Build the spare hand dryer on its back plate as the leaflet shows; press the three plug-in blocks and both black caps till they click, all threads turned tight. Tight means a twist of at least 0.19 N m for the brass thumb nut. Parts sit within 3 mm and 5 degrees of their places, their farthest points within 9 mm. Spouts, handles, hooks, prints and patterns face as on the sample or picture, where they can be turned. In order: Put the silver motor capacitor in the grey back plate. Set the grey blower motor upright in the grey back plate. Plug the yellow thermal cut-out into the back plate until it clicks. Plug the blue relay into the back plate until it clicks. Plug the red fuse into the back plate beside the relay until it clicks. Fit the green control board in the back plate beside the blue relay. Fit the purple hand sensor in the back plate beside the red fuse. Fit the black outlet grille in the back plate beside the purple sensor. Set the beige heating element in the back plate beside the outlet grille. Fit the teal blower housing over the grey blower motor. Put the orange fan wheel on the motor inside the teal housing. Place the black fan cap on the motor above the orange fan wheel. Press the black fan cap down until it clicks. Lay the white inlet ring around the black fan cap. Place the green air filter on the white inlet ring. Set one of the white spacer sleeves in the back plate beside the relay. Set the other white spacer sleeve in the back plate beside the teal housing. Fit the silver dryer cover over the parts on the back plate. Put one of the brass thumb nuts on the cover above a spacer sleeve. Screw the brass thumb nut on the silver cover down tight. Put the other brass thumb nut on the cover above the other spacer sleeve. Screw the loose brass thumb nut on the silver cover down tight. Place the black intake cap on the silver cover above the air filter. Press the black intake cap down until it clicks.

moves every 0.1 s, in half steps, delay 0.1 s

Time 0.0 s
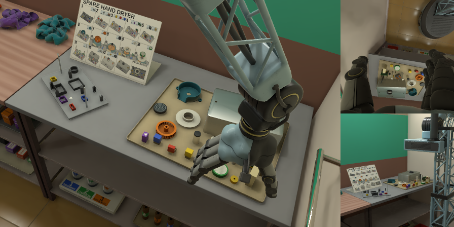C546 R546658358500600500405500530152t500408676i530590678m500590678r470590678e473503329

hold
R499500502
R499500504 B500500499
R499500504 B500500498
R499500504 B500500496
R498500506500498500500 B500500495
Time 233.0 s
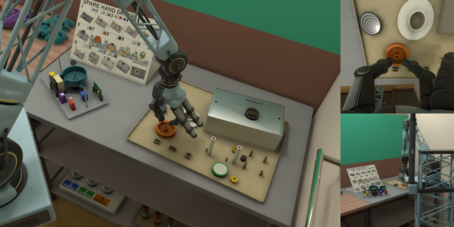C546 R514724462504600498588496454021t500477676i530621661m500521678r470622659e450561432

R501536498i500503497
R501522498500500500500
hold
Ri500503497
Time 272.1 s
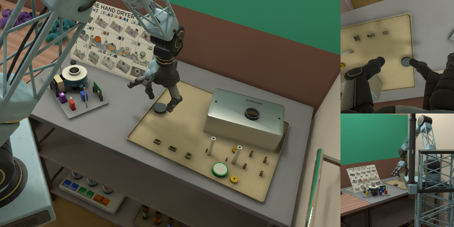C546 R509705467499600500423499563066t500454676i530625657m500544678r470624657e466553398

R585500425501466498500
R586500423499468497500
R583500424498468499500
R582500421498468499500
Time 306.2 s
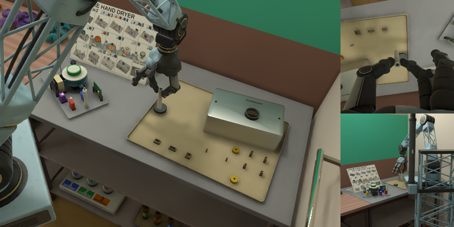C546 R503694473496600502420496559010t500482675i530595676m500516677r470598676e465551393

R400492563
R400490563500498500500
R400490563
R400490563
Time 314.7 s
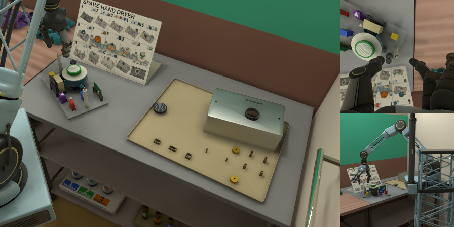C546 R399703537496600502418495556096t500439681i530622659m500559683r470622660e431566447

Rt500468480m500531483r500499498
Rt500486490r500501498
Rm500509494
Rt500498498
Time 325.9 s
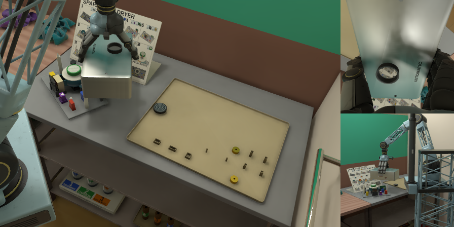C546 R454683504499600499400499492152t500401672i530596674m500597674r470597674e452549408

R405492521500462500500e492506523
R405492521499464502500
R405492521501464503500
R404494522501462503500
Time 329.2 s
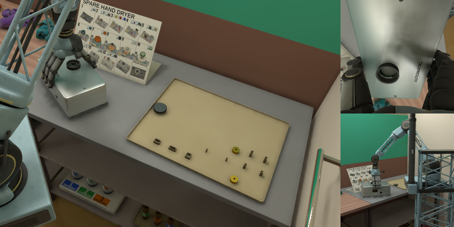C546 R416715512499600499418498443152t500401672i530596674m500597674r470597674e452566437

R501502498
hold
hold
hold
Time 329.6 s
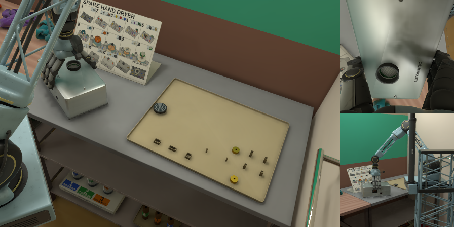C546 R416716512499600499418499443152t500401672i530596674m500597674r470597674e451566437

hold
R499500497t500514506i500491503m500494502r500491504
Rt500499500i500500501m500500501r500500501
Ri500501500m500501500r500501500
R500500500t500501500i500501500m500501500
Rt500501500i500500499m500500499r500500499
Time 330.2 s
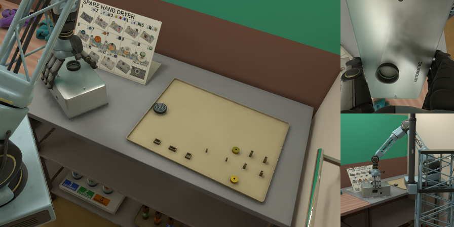C546 R416716512499600499418499443152t500397670i530599674m500599674r470599674e452566437

Ri500501499m500501499
Rt500499499i500502498m500502498r500501498
Rt500499499r500502498
R501484498i500501499m500501499
R501458498r500501500
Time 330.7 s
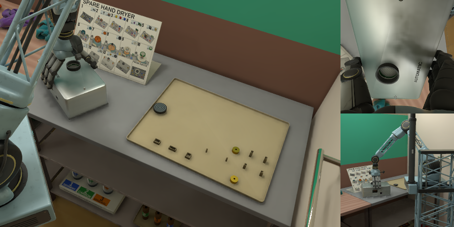C546 R416716512499600499418499443152t500397669i530600672m500600672r470600672e452566438

R501438498i500501500m500501500r500501500
R498438499t500499500r500501500
R500456500i500501499m500501499
R500478500i500501499
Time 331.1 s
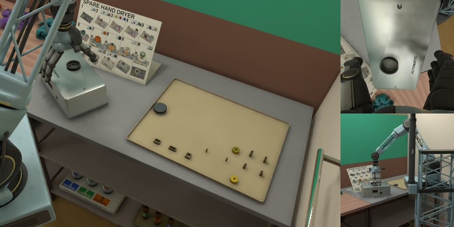C546 R416706512499600499418499443152t500397669i530601672m500602671r470602671e451561432

hold
Rm500501500
hold
R500490500
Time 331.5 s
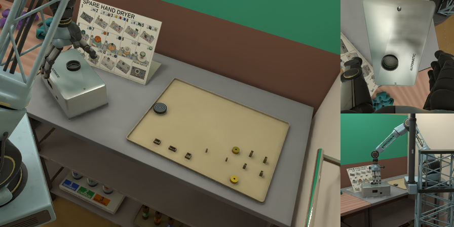C546 R416703512499600499418499443152t500396669i530602671m500602671r470602671e451560430

R500472500
R500466500
R501478498
R500494500
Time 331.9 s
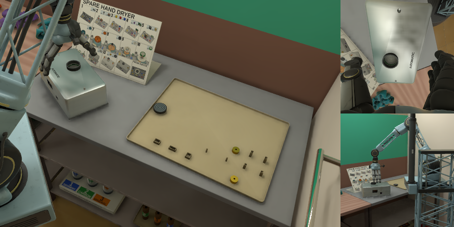C546 R416699512499600499418499443152t500396669i530602671m500603671r470602671e450559428

hold
hold
Ri500502499m500499500r500502499
Rt500503502i500507497m500496502r500508496
Rt500507505i500515492m500492505r500511494
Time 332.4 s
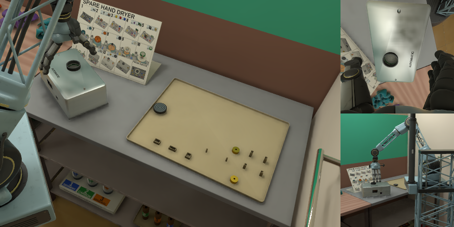C546 R416699512499600499418499443152t500396669i530602671m500602671r470602671e450558428

Rt500510506i500519488m500490506r500515491
Rt500509505m500491505r500516489
Ri500508494
Ri500504497
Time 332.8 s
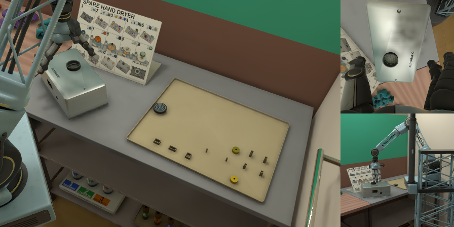C546 R416699512499600499418499443152t500404674i530621660m500593677r470618662e450558428

Rt500502501
hold
R503492497t500504500m500495500
R509478493500502500500t500507500m500492500
R529474479500508500500t500510500m500490500
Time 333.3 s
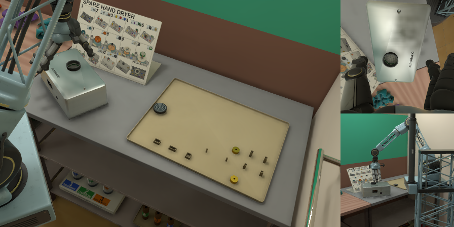C546 R416698512499600499418499443152t500408676i530625657m500589678r470624657e450558427

R559486460500516500500t500510500m500490500
R584500446500522500500t500510500m500490500
R593510438500524500500t500508499m500489500
R594512436500524500500t500507499m500489500
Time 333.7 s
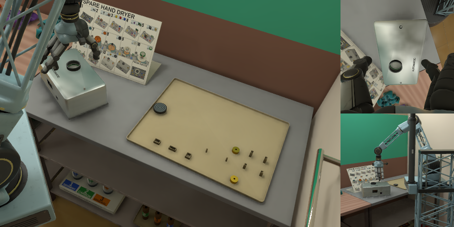C546 R427695505499600499413499451133t500420676i530625657m500576678r470624657e452554419

R594516436500524500500t500506499m500489500
R595516437500524500500t500507500m500489500
R595516437498526499500t500508500m500488500
R595516437498526499500t500508500m500488500
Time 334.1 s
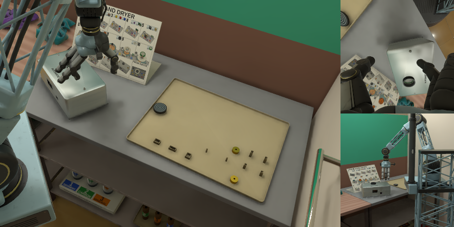C546 R446698493499600500406499466112t500428676i530625657m500563678r470624657e455551408

R594516436499524497500t500509500m500488500
R594516434501524498500t500509500m500488500
R594514436501526498500t500509500m500488500
R595516437500526500500t500509500m500488500
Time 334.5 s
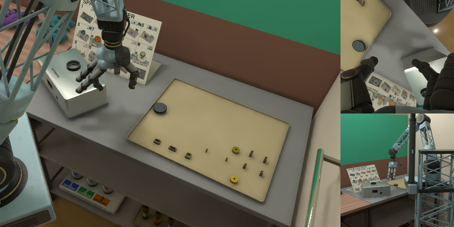C546 R466702480499600500401499484089t500437676i530625657m500549678r470624657e459549400

R595516437498524499500t500510500m500488500
R595516437498524499500t500510500m500488500
R594514436499524497500t500510500m500495500
R594516436501526498500t500510500m500495500
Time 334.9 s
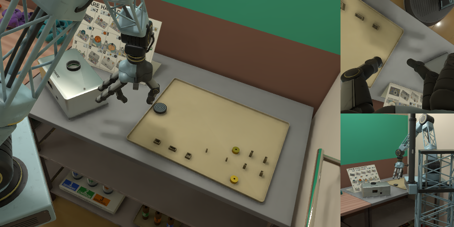C546 R485705467499600499400499502064t500447676i530625657m500535678r470624657e465550392

R594516436501526498500t500511500m500496500
R594516436500526500500t500512500
R594516436498524499500t500512500m500498500
R594516436498524499500t500502499m500496499
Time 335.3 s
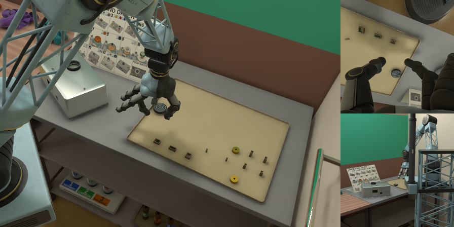C546 R504708454499600500402499520047t500459676i530625657m500529678r470624657e471552386

R595516437499524497500t500510498i500497502m500482495r500496503
R594516436501524498500t500502500i500500499m500501500r500501500
R594514436501524498500t500504500i500501499m500505501
R594516436501526498500t500502501
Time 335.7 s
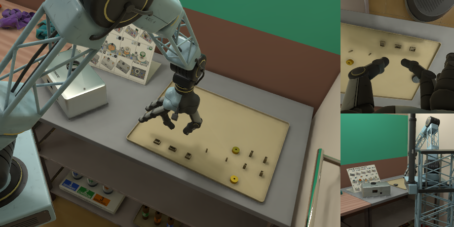C546 R524712442499600500407499536029t500467675i530622659m500519675r470622659e478556380

R595516437499526497500m500504501
R593516438498524499500
R594514436500524500500
R592516436501524498500
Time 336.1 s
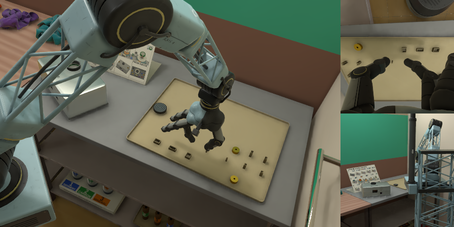C546 R543715429499600500415499552037t500469676i530625657m500528678r470624657e485562374

R591518438501524498500
R588520441499524497500
R585524444498524499500
R571530451499518497500
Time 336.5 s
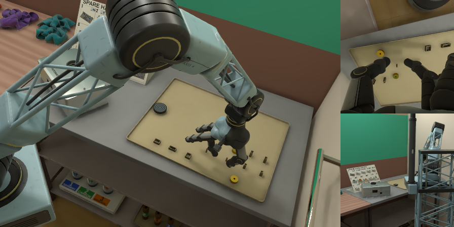C546 R562718417499600500425499566036t500469676i530625657m500528678r470624657e493570369

R548538469501512498500
R525532484501506498500
R508516495
hold
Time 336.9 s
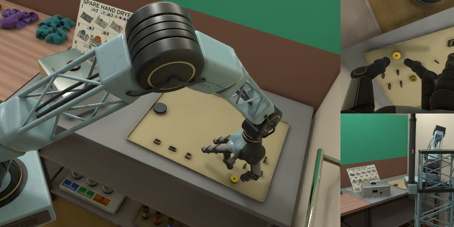C546 R573725409499600500432499573036t500469676i530625657m500528678r470624657e500577366

hold
R499500502
hold
hold
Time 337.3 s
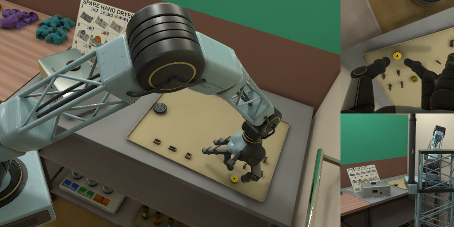C546 R573726409500600500432500573036t500469676i530625657m500528678r470624657e500577367

R499500502
hold
hold
hold
R498518499
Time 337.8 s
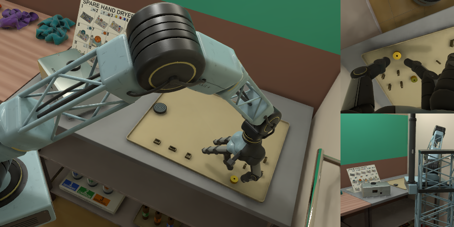C546 R573726410500600500432500573036t500469676i530625657m500528678r470624657e500577367

R498536499
R498544499
R501538498
R501522498
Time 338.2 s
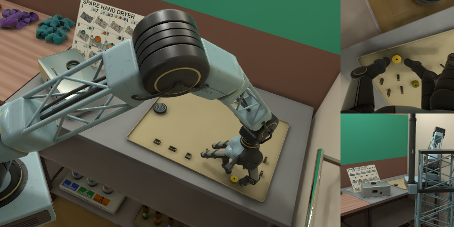C546 R573732409499600500432500573036t500469676i530625657m500528678r470624657e503580368

hold
hold
Rt500502500m500499500
Rt500505500m500495500
hold
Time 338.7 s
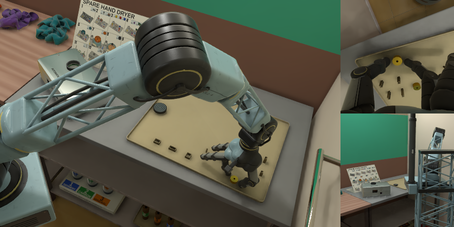C546 R573734409500600500432500573035t500470676i530625657m500528678r470624657e504582368

Rt500505500m500495500
Rt500505500m500495500
Rt500505500m500495500
Rt500506500m500495500
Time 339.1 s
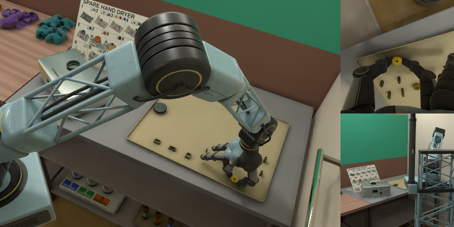C546 R573734409500600500432500573026t500473676i530625657m500522678r470624657e504582368

Rt500506500m500500501
Rt500503499i500499501m500497499r500500501
Rt500506498i500495504m500492497r500495504
Rt500508497i500493506m500487495r500493506
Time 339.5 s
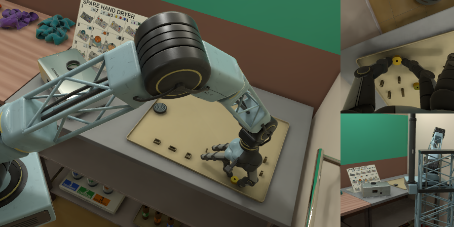C546 R573734409500600500432500573023t500475677i530625657m500521679r470625657e504582368

Rt500508497i500493506r500490508
Rt500509497i500492506m500488496r500493505
Ri500492506r500495503
Ri500492506r500498501
